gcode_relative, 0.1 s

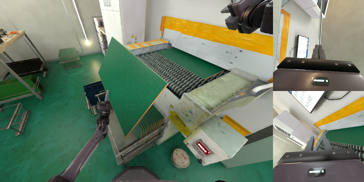R 596 -377 1283, 98 -16 -10, -19 -74 -65, 30. L 584 171 878, 64 -22 74, -38 75 55, 1. Base. Head -2 44. Camera 137 -4 1320, 71 -2 -70, -3 -100 0

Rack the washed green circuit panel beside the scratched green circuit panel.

T1 G91 G1 X7.7 Y23.6 Z-5.8 A-1.2 B1.8 C3.4 S30.0
T2 G91 G1 X0.0 Y0.0 Z0.0 A0.0 B0.0 C0.0 S0.4
